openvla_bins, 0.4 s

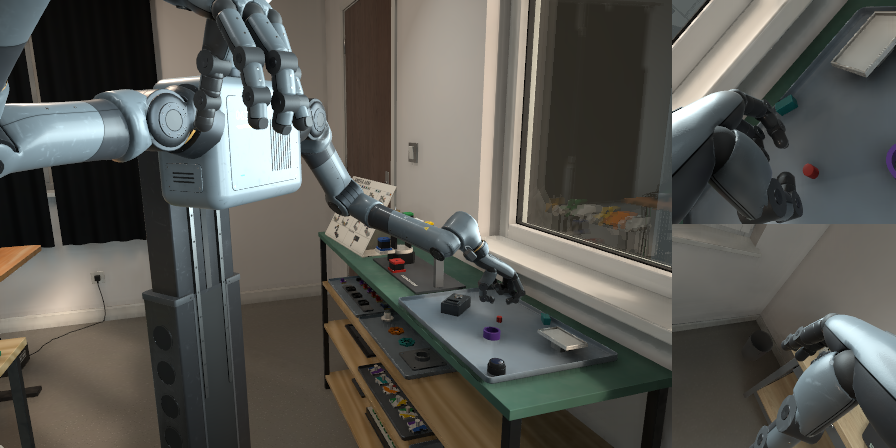R -81 -94 413, 3 98 21, 76 12 -64, 96, tips 17 -13 122, 29 106 123, 6 107 125, -18 107 121. L 418 202 1211, 2 97 23, -100 2 1, 14, tips 17 -26 107, 26 -67 109, 6 -44 75, -13 -40 66. Base. Camera 515, -2 -98 -21

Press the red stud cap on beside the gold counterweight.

128 128 128 128 128 128 255 128 128 128 128 128 128 128 128 128 128 128 128 127 131 128 126 127 128 37 128 128 128 128 128 128 128 128 128 128 128 128 128 128 128
